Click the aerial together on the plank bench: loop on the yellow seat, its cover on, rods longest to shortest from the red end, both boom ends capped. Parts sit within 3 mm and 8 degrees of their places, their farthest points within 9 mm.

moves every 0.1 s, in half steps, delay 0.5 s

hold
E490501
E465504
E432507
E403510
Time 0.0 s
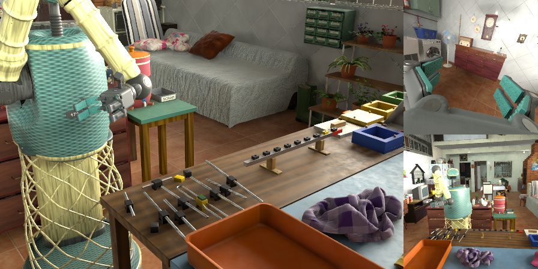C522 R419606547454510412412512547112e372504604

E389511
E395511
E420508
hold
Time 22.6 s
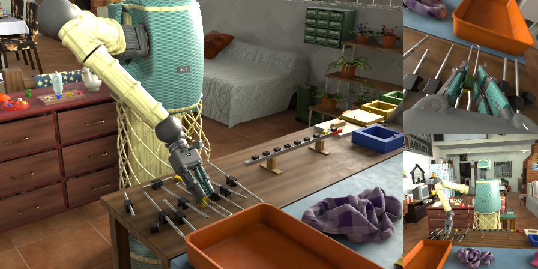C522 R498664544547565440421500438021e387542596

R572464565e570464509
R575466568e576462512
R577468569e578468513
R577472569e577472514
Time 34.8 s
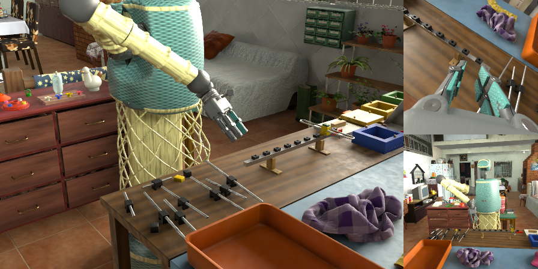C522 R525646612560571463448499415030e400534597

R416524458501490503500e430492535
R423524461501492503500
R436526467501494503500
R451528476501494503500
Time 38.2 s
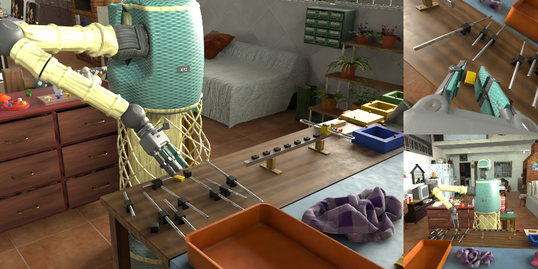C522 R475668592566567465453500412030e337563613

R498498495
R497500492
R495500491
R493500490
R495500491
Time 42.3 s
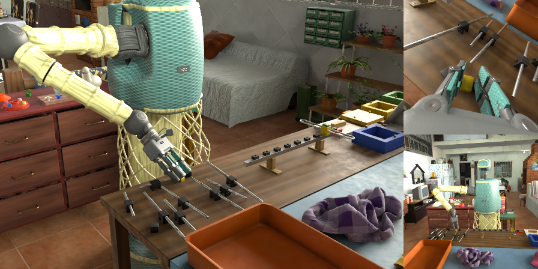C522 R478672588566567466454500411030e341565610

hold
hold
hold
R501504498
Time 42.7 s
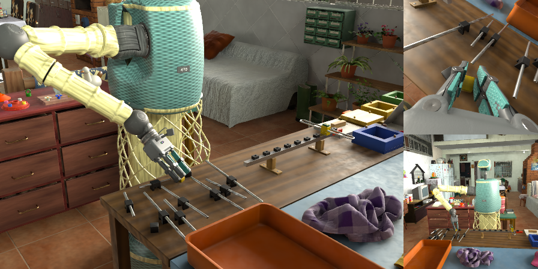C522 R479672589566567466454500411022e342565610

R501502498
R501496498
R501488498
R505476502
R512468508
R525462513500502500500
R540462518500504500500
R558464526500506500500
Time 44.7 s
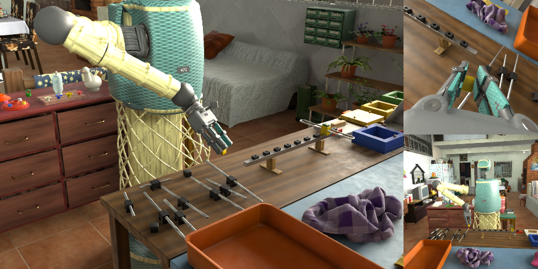C522 R517653606561567458443500418022e387550594

R596482545500508500500
R598482546498508499500e619488527
R597482548498508499500
R595482547500508500500
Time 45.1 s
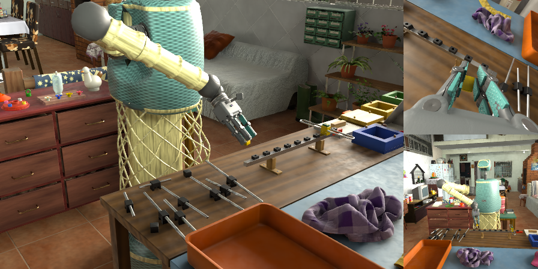C522 R542648618558567454437500422022e423547593

R596482545500508500500
R596484545501508498500
R597486548501508498500
R598488546498508499500
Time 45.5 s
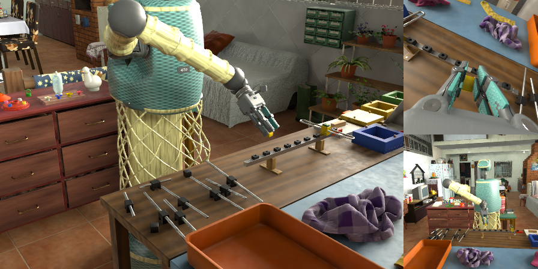C522 R563645628555567450433500426022e450544598

R596488545498508499500
R592490543498508499500
R587492541501508498500
R574500535501506498500
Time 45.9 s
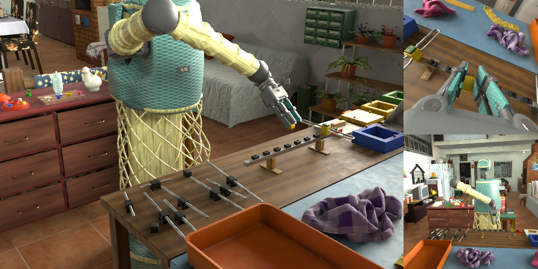C522 R582641637551567447428500430022e467545605

R559504529498504499500
R541510521498502499500
R526514511501502498500
R513514506
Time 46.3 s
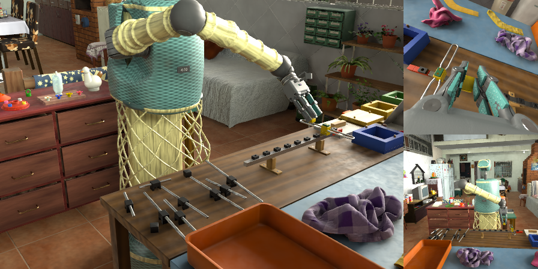C522 R606639648547567443423499436022e492548619

R504510502
R500506500
hold
hold
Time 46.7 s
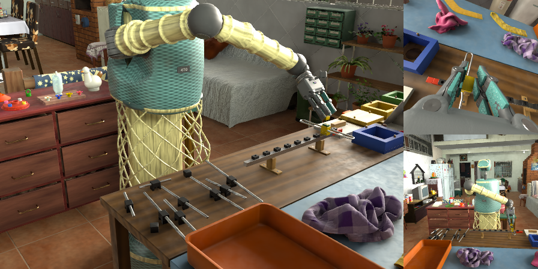C522 R618640654545567441421500439022e501553626

R500500500
hold
hold
hold
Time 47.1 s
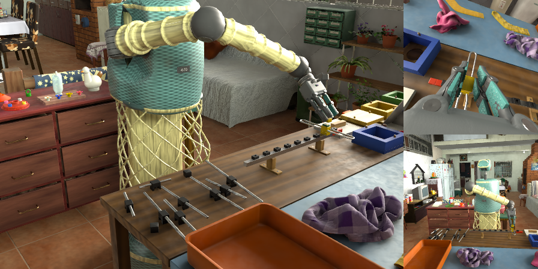C522 R619643654545567441421500439022e502554626

R500500500
R500504500e504494506
R500508500e503498503
R499512502
R497514501
R498514499
R500512500
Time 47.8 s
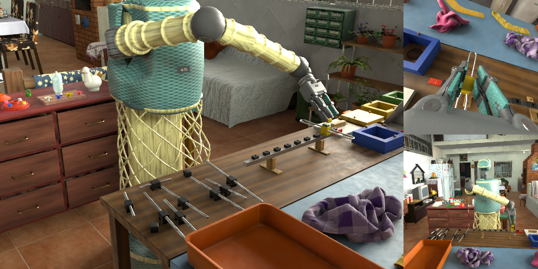C522 R619643654545567441421500439022e502554626

R500510500
R500506500
hold
hold
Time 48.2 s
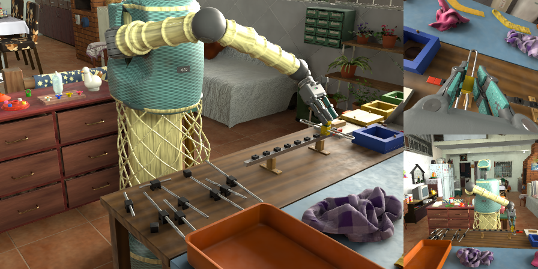C522 R619646654545567441421500439022e503555627

R500506500
R500510500
R500514500
R500518500
R500520500
R500524500
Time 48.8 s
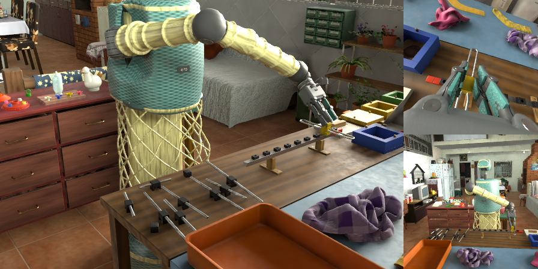C522 R619647654546567441421500439022e503556627

hold
R500524500501500503500
hold
hold
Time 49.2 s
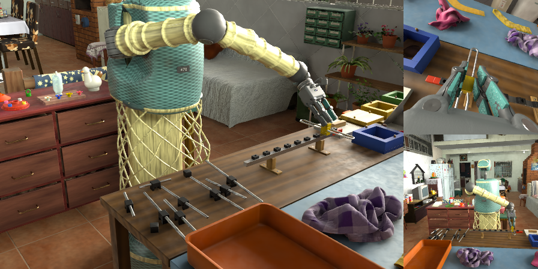C522 R619647654546566441421500439022e503556627

R500520500
R500516500
R500512500
R500508500
R500504500
R500500500
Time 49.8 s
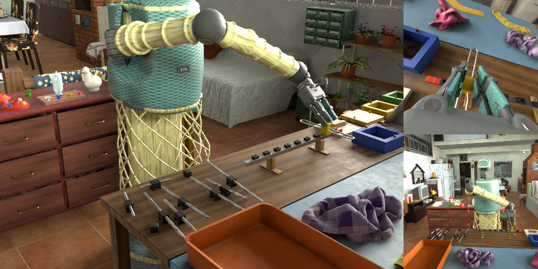C522 R619647654546566441421500439022e503556627

hold
R500498500
hold
hold
R500498500500500500520
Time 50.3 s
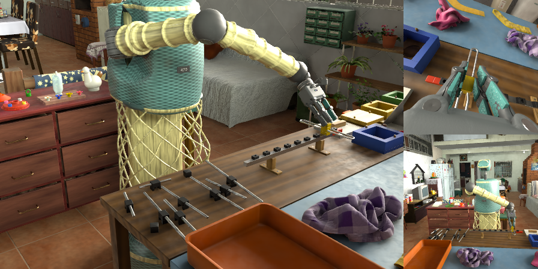C522 R619647654546566441421500439022e503556627

hold
hold
hold
hold
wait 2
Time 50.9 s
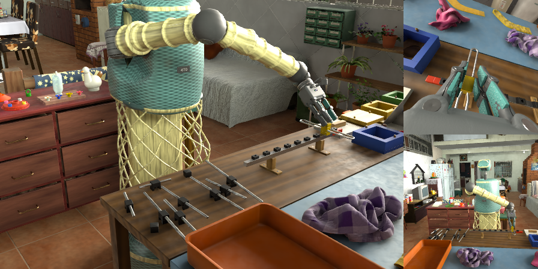C522 R619647654546566441421500439030e503556627

hold
R499498502
R498490504
R493482501
R488474497
R479470488
R465470480500502500500
R448474468
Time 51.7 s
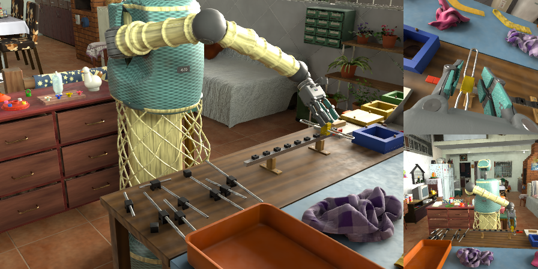C522 R619647654546567441421500439042e503555627

R436480456502502501500
R426484445502504501500
R419490440499504502500
R417496437
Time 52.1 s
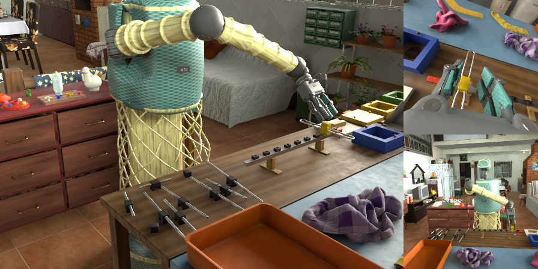C522 R615641653546567441421500439042e498550624

R416500434500504500500
R414504433
R414508433500504500500
R415512436499504502500
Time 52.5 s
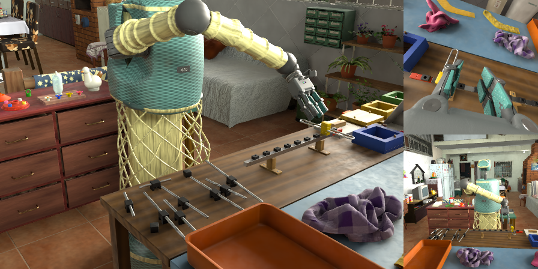C522 R602637644545567441420501440042e487546617

R417512437499504502500e417492470
R416514434500504500500e414494473
R416514434500504500500e409500473
R415518436
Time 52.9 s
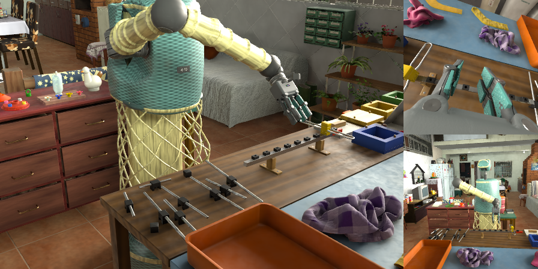C522 R584636630544567439419500442042e468543606

R415520436499504502500
R418522437500504500500
R418526439500504500500
R418532439
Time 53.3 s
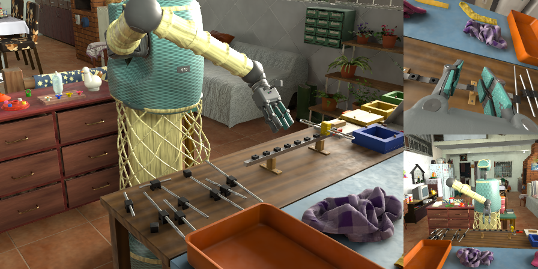C522 R562640613542566438417500444042e444542597

R423534442500504500500
R433534448
R444534458499502502500
R457532468499502502500
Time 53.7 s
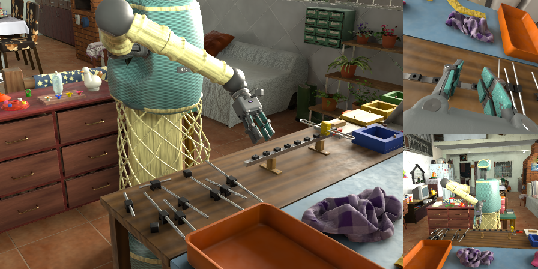C522 R546644601541566437416500446042e428544594

R472528479
R484524486500502500500
R494518495
R498510499
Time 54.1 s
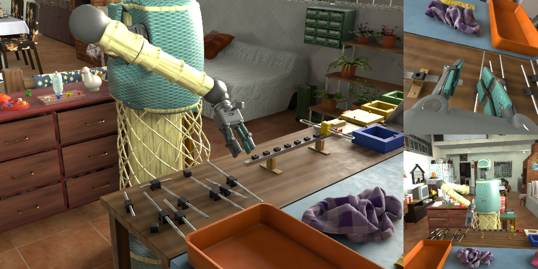C522 R528652587539566436415500448042e407551591

R500504500
hold
hold
hold
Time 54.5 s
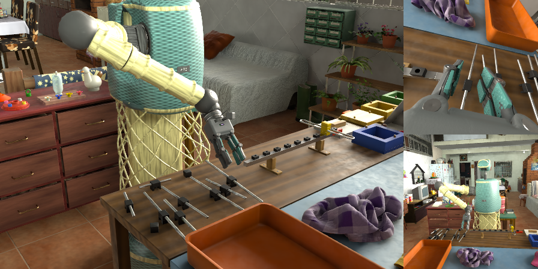C522 R522658582538567436414500449042e403554590

hold
hold
hold
R500502500
R501508498
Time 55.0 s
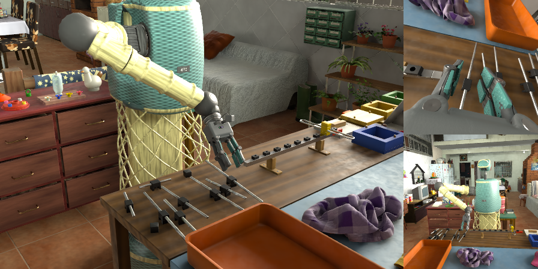C522 R522659582538567436414500449042e403555590

R502518495
R501526492500498500500
R501530492
R501528494
R501524498
R502522501
R502514501
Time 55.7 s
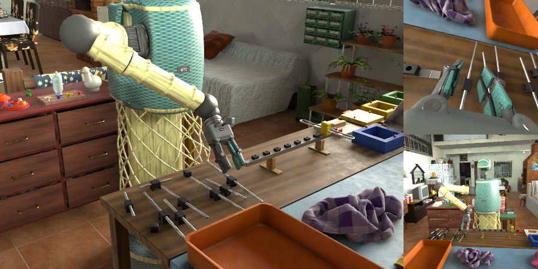C522 R522662581538567436414500449042e404556590

R500506500
hold
hold
hold
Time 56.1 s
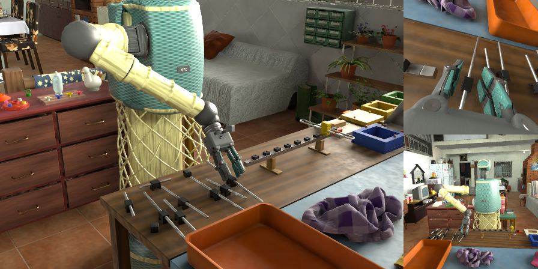C522 R522668580538567436414500448042e405560589

R502500501500500500467
hold
hold
hold
hold
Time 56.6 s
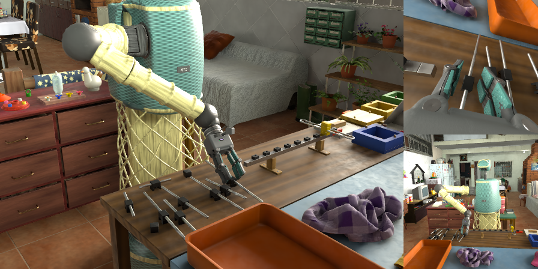C522 R522669580539567436414500448042e405562589

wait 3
R499498502
R499494502
R500484500
R502474501
R502458501
R503446503
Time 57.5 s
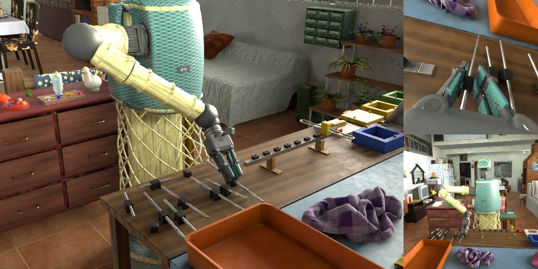C522 R522669580539567436414500448021e405562589

R509438509
R518436513
R533440524
R549450537500498500500
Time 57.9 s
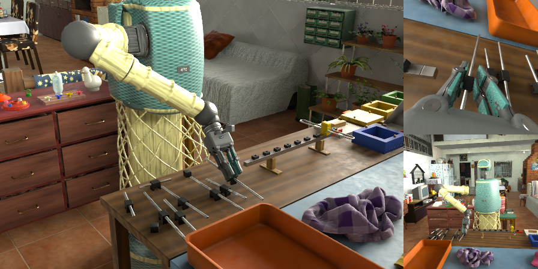C522 R522666580539567436414500448021e404560589

R564462548
R575472557500498500500
R582480563500498500500
R587482565500496500500e601484514
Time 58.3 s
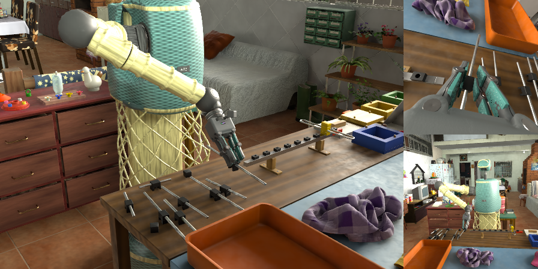C522 R525652582539567436414500448021e405549592

R589484566
R588486568500496500500
R586488567
R586490567501496498500
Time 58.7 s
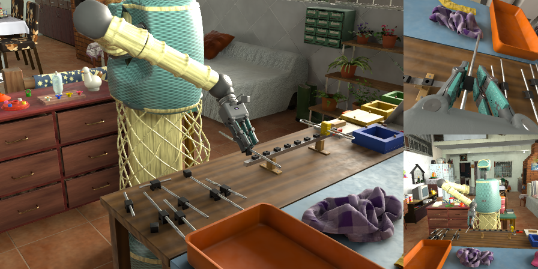C522 R537644592539567437415500447021e417545593

R588488568
R588490568498496499500
R586490567
R586490567500496500500
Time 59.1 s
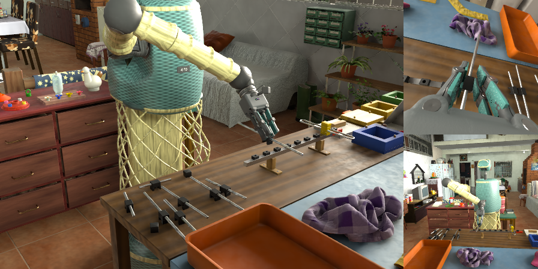C522 R559641608541567438416500445021e445542598

R586490567
R586492567
R588494568501496498500
R588494568
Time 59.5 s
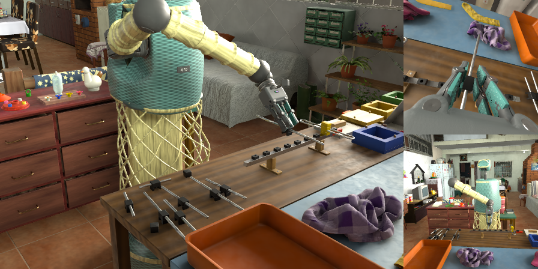C522 R578639623542566438418500443021e466543605

R586496567498496499500
R584498566498496499500
R579504564
R570510555501496498500e562518554
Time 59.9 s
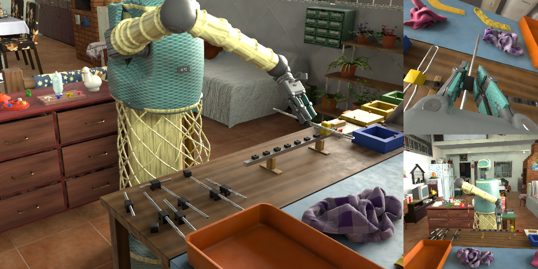C522 R598637638543567439418500442021e485545615

R557518543e549520543
R543524532
R526532520
R513534510
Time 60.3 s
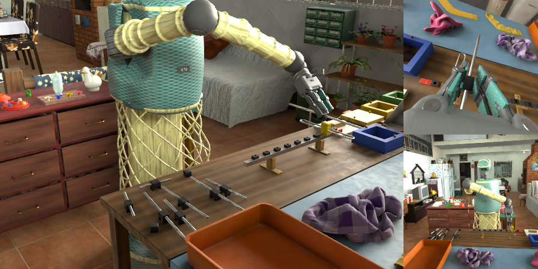C522 R617636653544567440420500440021e501550628

R505526504
R500520500
R498512499
hold
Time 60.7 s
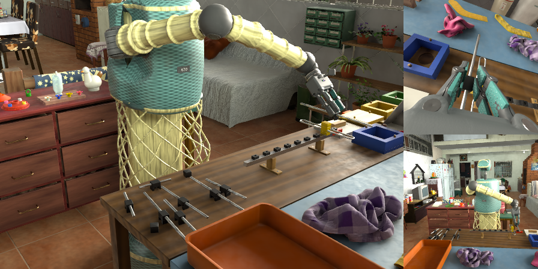C522 R629641662545567441421500439021e511555636

R500500500
hold
hold
hold
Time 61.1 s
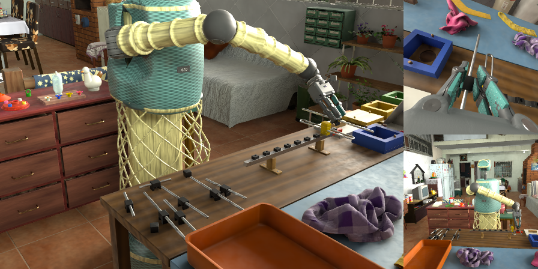C522 R630646663546566441421500439021e512558636

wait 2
R500502500
R500504500
R498510499
R498514499
R498516499
R500514500
R500514500
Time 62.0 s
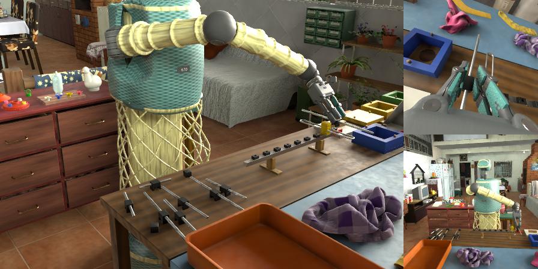C522 R630647663546567441421500439021e512558636

R500514500
R500512500
R500512500
hold
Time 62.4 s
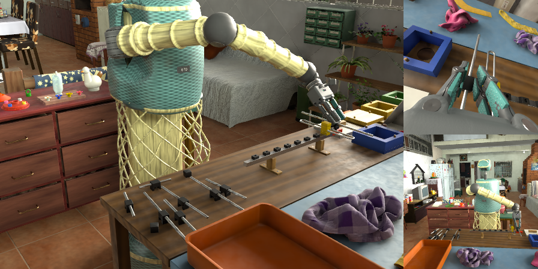C522 R629650662546566441421500439021e513560636

R500514500
hold
hold
R500508500
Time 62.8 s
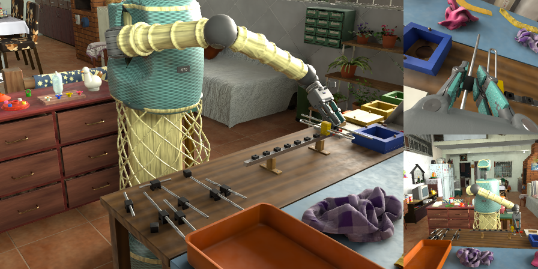C522 R629652662546566441421500439021e513561636

R500504500
R500500500
R500498500
R500496500
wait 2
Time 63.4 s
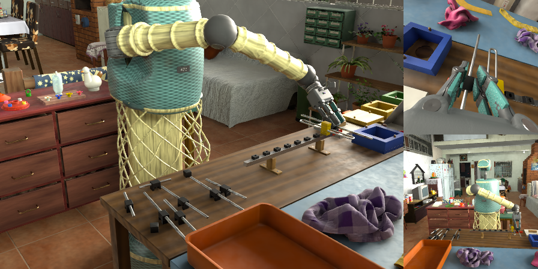C522 R629653662546566441421500439021e513562636

R500500500
hold
hold
hold
R500498500500500500510
R500498500500500500508
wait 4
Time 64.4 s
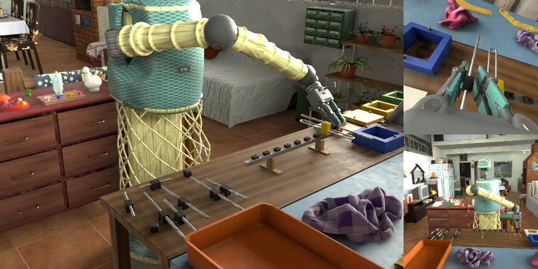C522 R629653662546566441421500439021e513562636

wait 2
R499496502
R498488504
R497478503
R492468503
R486464498
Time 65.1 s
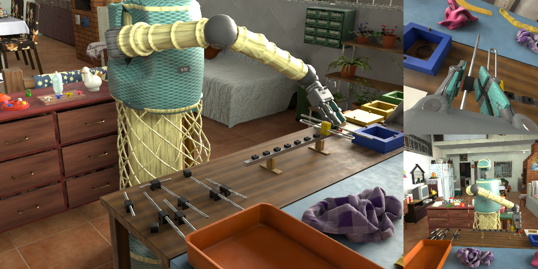C522 R629652662546566441421500439029e513561636

R474462490
R463466479
R450476465
R439486451
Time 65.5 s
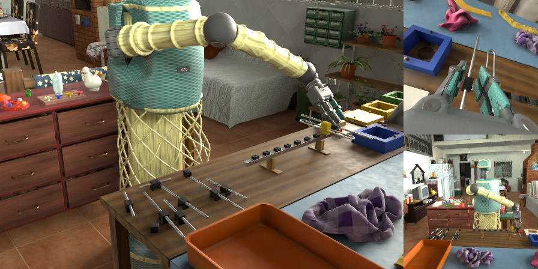C522 R629649663546566441421500439029e512560636

R428494440
R422498435499502502500
R419500431
R422502430
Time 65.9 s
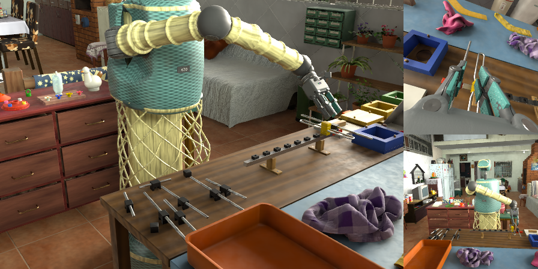C522 R620641658546566441421500439029e504552630

R420504429500502500500
R419502431e419484455
R419502431500502500500e418484459
R421502432e415490460
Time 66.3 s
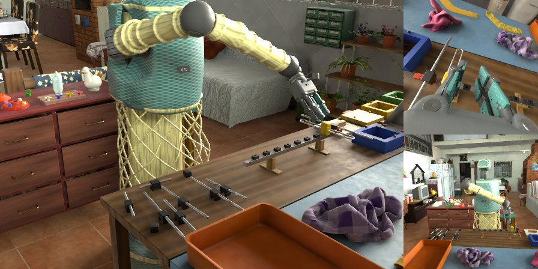C522 R606640646546566440421500439029e493549620

R419506431499502502500e415492464
R419508431e415492469
R419506431500502500500
R422504430
